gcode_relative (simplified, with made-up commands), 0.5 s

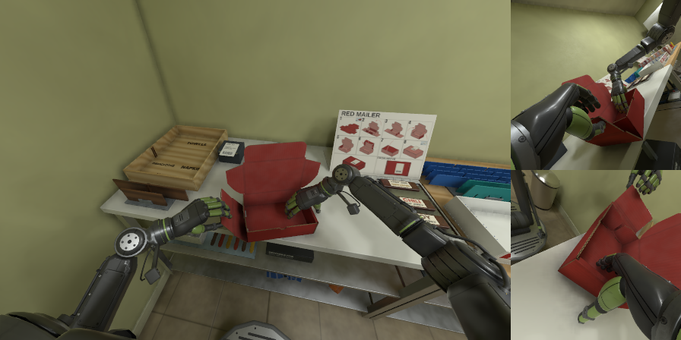R 519 -98 19, 15 0 -99, -31 95 -5, 96, tips 15 -12 123, 21 106 124, 4 106 125, -13 107 121, -27 102 104. L 367 163 130, 48 -60 -64, -40 50 -77, 28, tips 15 -26 124, 21 -69 125, 4 -69 125, -13 -70 122, -27 -72 109. Base. Camera 103 16 580, 74 14 -66, 18 -98 0

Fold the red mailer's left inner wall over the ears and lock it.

T1 G91 G1 X-0.7 Y0.2 Z0.5
T2 G91 G1 X-30.9 Y69.1 Z-41.0 A2.4 B2.4 C3.9 S22.8
T2 M100 (thumb) -0.2 -2.5 0.1
T2 M100 (index) -0.3 1.7 -0.3
T2 M100 (ring) 0.0 2.4 0.0
T2 M100 (little) 0.1 2.1 0.0
